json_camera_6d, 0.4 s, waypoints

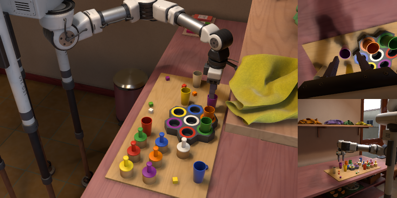R 250 -31 1281, 0 78 62, -32 59 -74, 53. Base. Camera 888, 0 -78 -62
{"arm": {"position": [0.250, -0.031, 1.281], "rotation": [0.949, 0.195, -0.248, -0.316, 0.593, -0.741], "gripper": 0.053}, "base": [0.000, 0.000, 0.000]}

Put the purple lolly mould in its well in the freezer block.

{"arm": {"position": [0.252, -0.030, 1.292], "rotation": [0.949, 0.194, -0.250, -0.316, 0.593, -0.740], "gripper": 0.053}, "base": [0.000, 0.000, 0.000]}
